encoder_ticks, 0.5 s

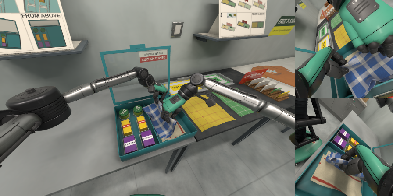R joints 75 48 -71 98 108 -76 -65, 451 -109 84, 0 0 -100, -32 95 0, 0, tips 16 40 123, 24 55 126, 7 55 125, -10 43 56, -22 42 51. L joints 87 17 -84 71 93 -54 -22, 574 -70 88, 0 0 -100, -33 95 0, 0, tips 14 -33 125, 24 -48 125, 3 -48 125, -10 -43 56, -22 -42 51. Torso joints 228. Base. Head 0 33. Camera 152 0 487, 75 0 -66, 0 -100 0
2899,2599,1241,3163,3278,1179,1305,0,16,40,123,24,55,126,7,55,125,-10,43,56,-22,42,51,3042,2242,1092,2852,3102,1431,1795,0,14,-33,125,24,-48,125,3,-48,125,-10,-43,56,-22,-42,51,228,0,0,2048,2049,2423

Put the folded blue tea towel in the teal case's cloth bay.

2856,2617,1239,3104,3276,1183,1212,0,17,57,116,21,45,121,5,46,120,-10,43,56,-22,42,51,3010,2141,1073,2717,3106,1471,1746,0,17,-57,116,20,-37,120,5,-39,120,-10,-43,56,-21,-41,51,230,0,0,2048,2049,2423
